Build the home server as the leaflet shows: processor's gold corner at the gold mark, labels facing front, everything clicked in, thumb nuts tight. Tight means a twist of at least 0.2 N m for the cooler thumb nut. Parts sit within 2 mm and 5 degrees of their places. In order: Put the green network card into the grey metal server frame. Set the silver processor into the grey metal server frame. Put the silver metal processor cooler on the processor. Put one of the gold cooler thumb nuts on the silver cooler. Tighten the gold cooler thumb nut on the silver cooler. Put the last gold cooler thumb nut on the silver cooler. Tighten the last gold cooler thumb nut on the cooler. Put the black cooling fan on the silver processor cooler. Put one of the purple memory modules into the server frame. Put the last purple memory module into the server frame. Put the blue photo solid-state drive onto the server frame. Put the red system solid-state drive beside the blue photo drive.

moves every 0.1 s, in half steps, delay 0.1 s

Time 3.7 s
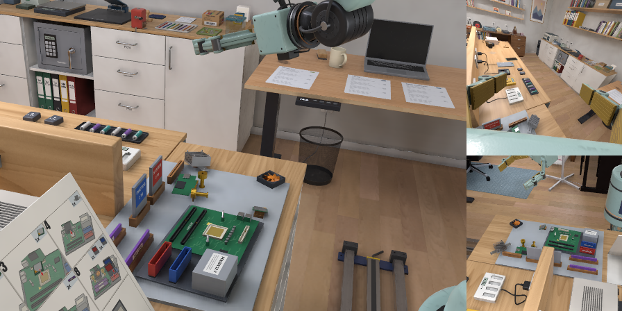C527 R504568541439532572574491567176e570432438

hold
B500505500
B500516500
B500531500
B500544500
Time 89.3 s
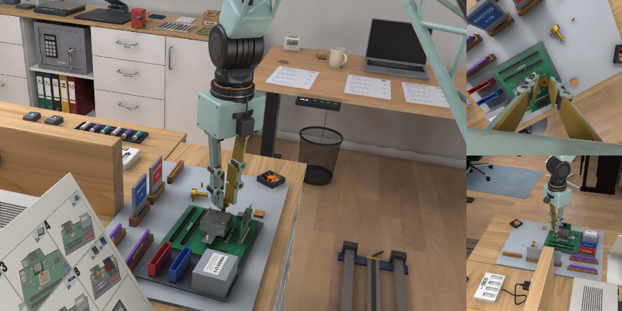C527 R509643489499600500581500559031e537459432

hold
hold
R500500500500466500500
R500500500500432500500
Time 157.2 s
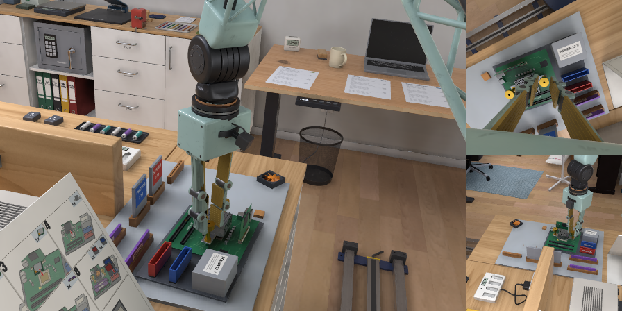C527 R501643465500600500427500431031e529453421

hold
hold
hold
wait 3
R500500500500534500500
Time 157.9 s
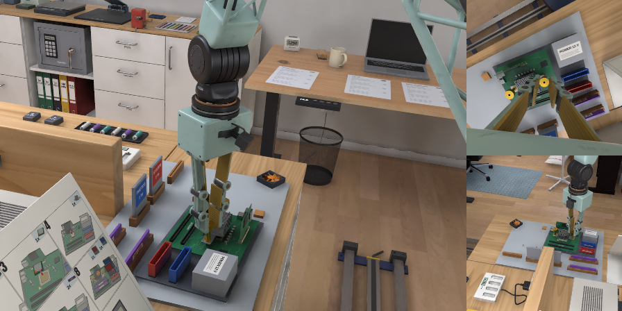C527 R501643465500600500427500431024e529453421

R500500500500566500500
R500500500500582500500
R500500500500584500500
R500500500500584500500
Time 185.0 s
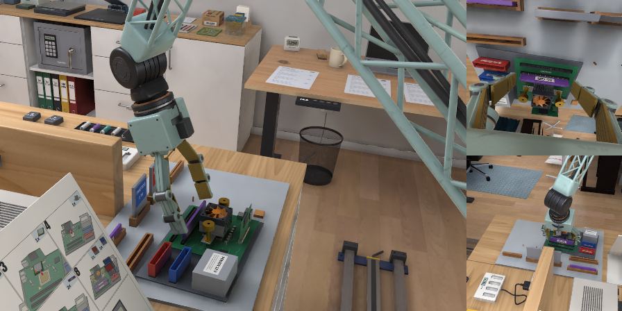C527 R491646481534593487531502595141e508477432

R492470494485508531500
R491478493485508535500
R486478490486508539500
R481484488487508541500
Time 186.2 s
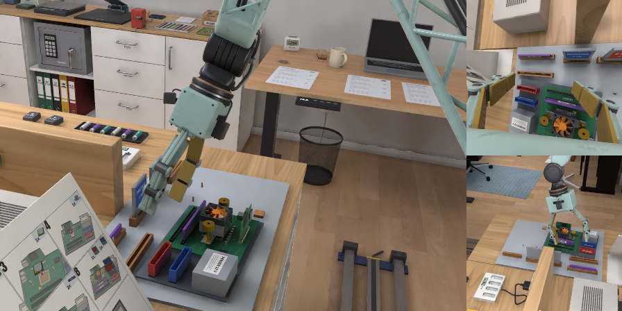C527 R474638471459588477526535590144e536462435

R462498471516510526500
R462498469519508519500
R462500471521504512500
R462498471523502507500
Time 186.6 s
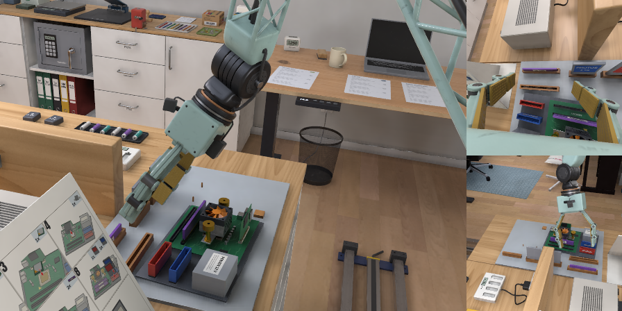C527 R466638465447584491526526593144e534459430

R465500472524500502500
R464500470525500500500
R464504475526498495500
R464512483525496491500
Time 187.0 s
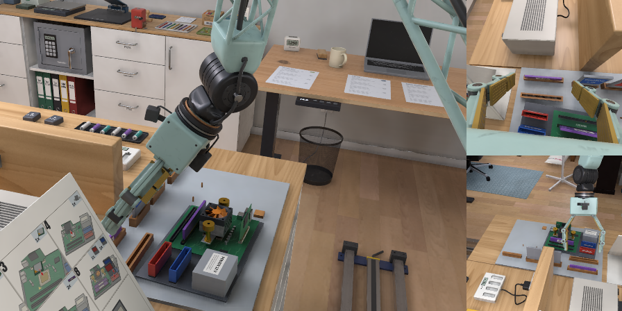C527 R458638459447584506525509596144e525455421

R470532492518496492500
R472556499
R480552505
R492524503
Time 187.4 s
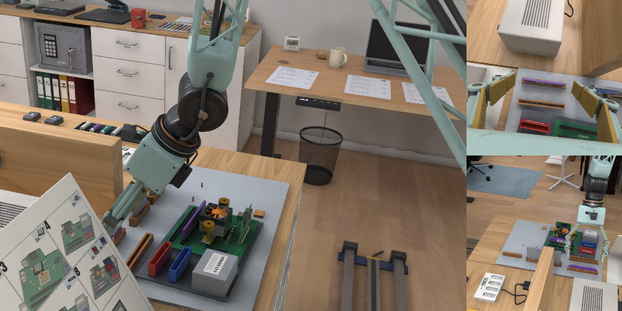C527 R452647458450586511524501597144e516461422

hold
R500498500
hold
hold
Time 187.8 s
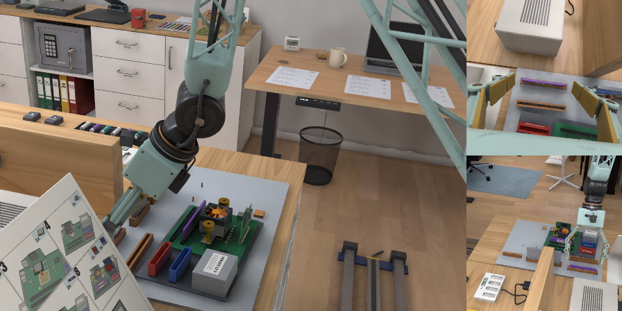C527 R452648458450586512524501597144e515462422

R494516502503500501500
R489532504
R489538504
R492528503
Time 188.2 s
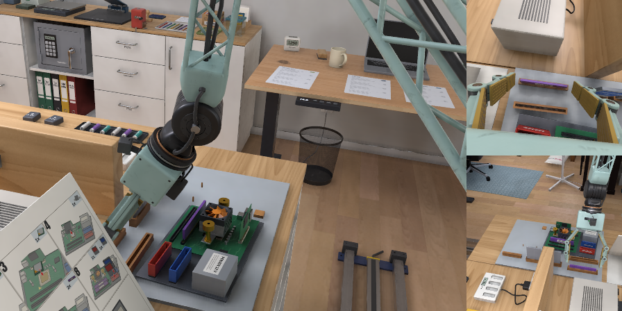C527 R450653459450585512524500597144e512466424

R496516501500500500500
R496510501
R500502500
hold
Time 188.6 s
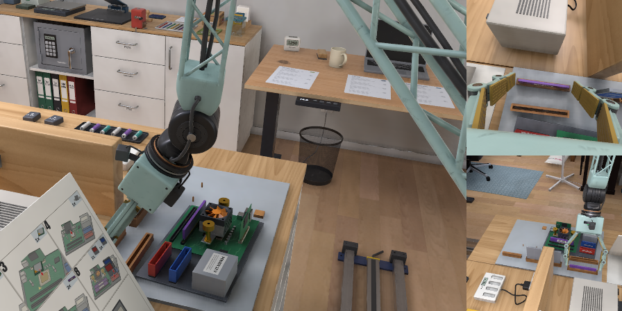C527 R450655459450585512524500597144e511468426

R500500500500500500460
R500500500500500500460
R500500500500500500460
R500500500500500500460
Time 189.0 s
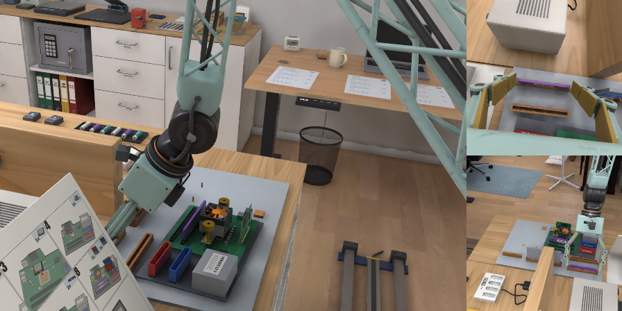C527 R450655459450585512524500597127e511469426

R500500500500500500460
R500500500500500500490
R500500500500500500490
R500500500500500500490
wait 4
R500472500
R500446500
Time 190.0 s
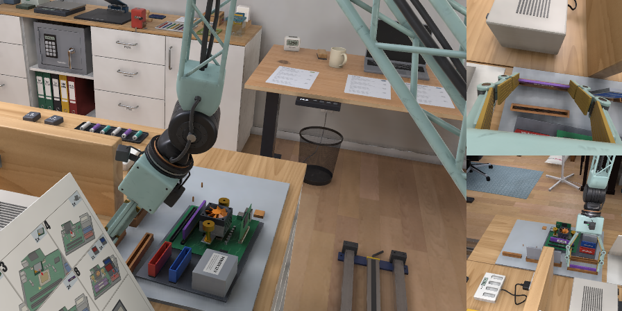C527 R450655459450585512524500597127e512467425

R502432499500498500500
R503440503503492501500
R506450504508472504500
R509458507515450507500
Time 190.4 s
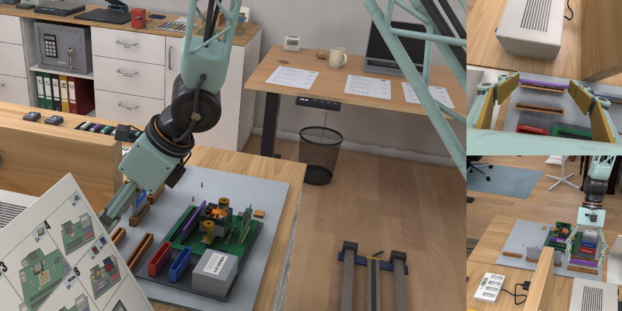C527 R450642459449585512519498598127e518457419

R512474511516440509500
R519482512517438511500
R525492517516438509500
R528500520514438510500
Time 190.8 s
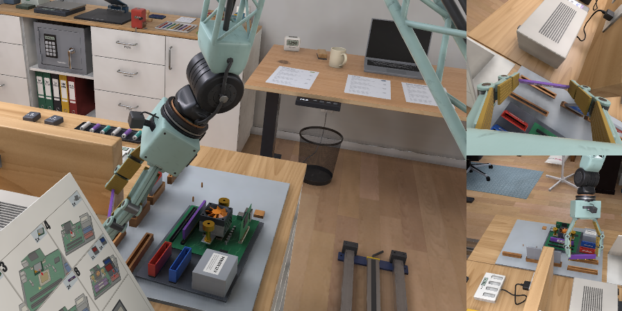C527 R453636462442581500477484596127e527458426

R531506521513438508500
R531508523515436505500
R531508521517438505500
R528508520518440502500
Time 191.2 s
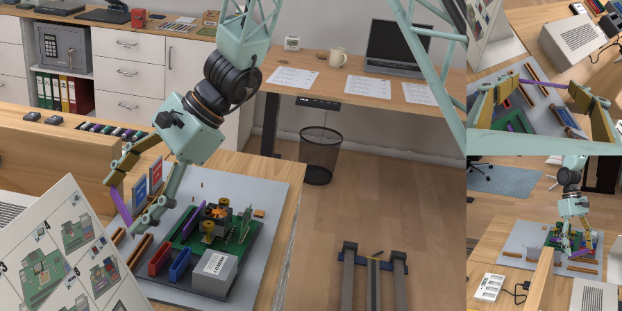C527 R460637466442580482438472574127e533464436

R527506518518440502500
R526506519516440499500
R526506519516442497500
R525506517515442495500
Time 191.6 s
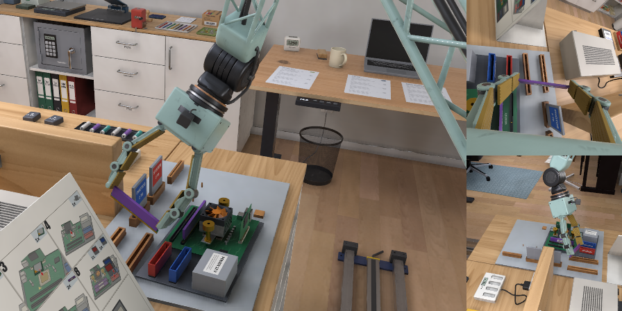C527 R466638470453582468414464536127e533469441

R523504517515444495500
R521506518514444493500
R520506516514446491500
R520506514513446489500
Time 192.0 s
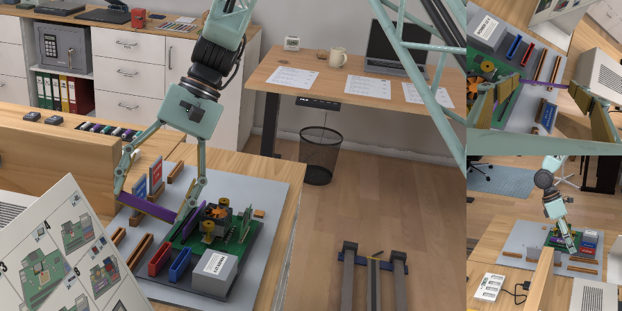C527 R471639474470587461406465494127e529473442

R519504512512448487500
R519504512512448485500
R517506513509448484500
R517506513509450482500
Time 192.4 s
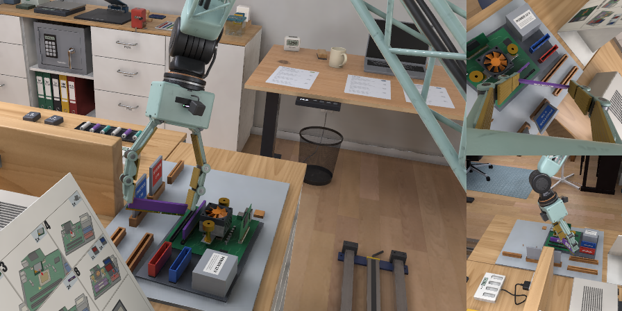C527 R476640477492592461414474457127e522476441

R517504513508452480500
R517502511508452480500
R517506511508452480500
R517506511505454477500
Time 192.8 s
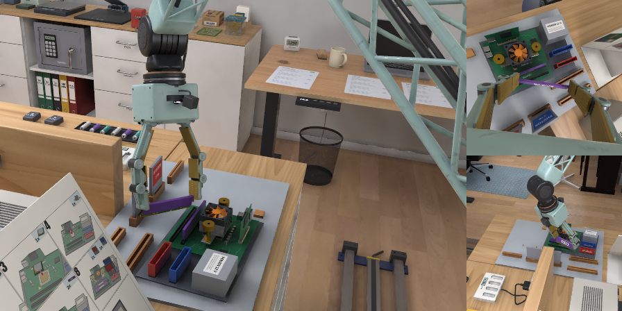C527 R480640480516593466432486428127e513480438

R514504510505456477500
R514504510504456475500
R513508506504458475500
R509516507502462476500
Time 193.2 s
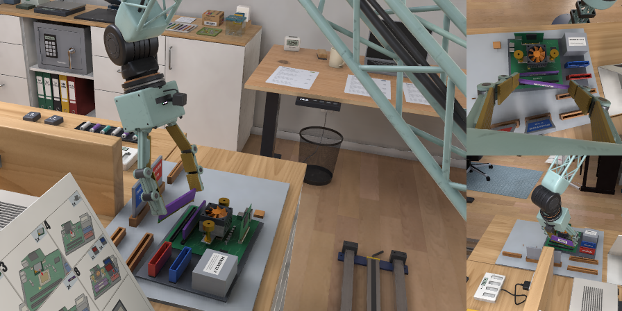C527 R484641483538589477456496410127e503485435

R506530504503476484500
R504540501502490493500
R503532497
hold
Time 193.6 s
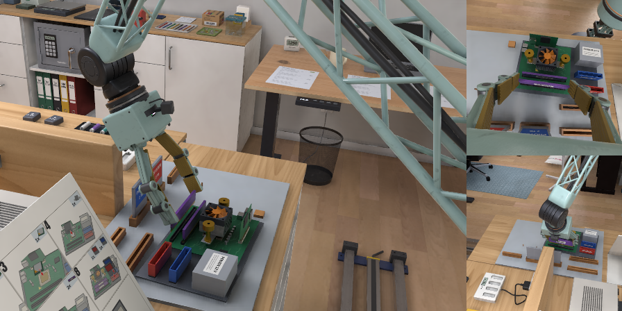C527 R486648484550585484469500405127e497491435

hold
hold
R500502500
R500506500
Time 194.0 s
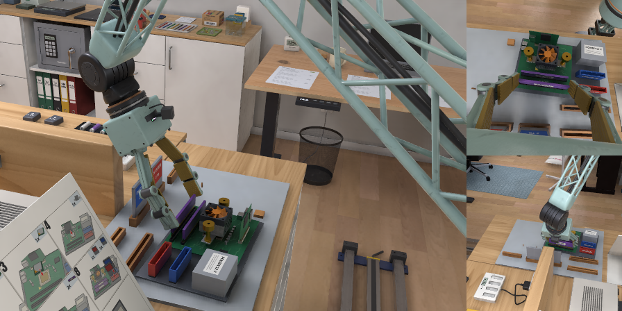C527 R485648483549586484469500405127e497491435

R500514500
R502520499
R502522499
R502520499500500500500
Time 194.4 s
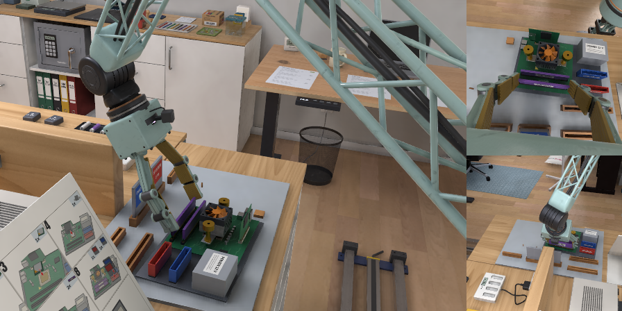C527 R486651484549585484469500405127e497493435

R502520499
hold
hold
hold
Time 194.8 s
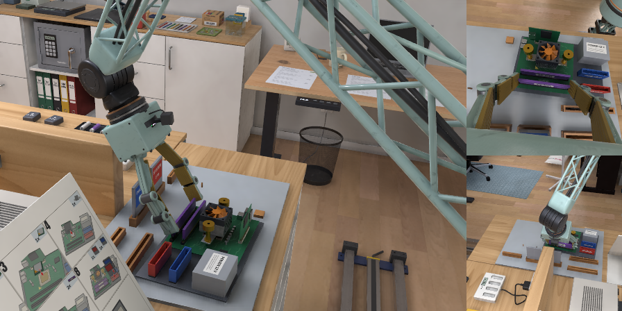C527 R486651484550585484469500405127e496494436

R500506500
R500498500
R498496501
hold
hold
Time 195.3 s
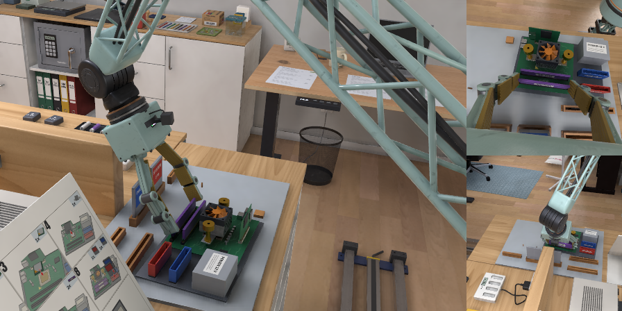C527 R486651484550585484469500405127e497493436

R498496501501500502514
hold
hold
hold
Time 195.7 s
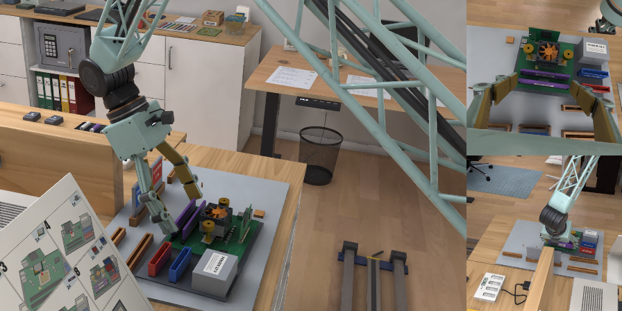C527 R485651484549586484469500405141e497493435

hold
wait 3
R494476502498500501500
R488454502497500503500
R488456502493502515500
